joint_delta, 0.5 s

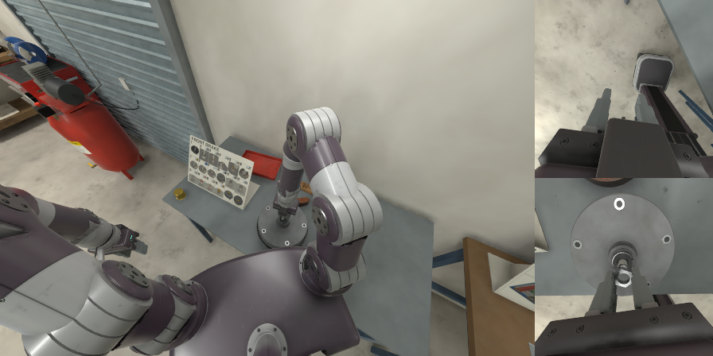R joints -4 19 38 120 -9 4 -132, 316 -172 201, 0 -1 -100, -57 -82 1, 26. L joints 40 2 26 125 1 27 -44, 264 362 318, 1 0 -100, -6 -100 0, 40. Torso joints 921. Base. Camera 11 -17 928, 57 -15 -81, -25 -97 0

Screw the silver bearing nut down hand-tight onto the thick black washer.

R510556529448534467456485 L499518463520499499502500 T497 B500500500
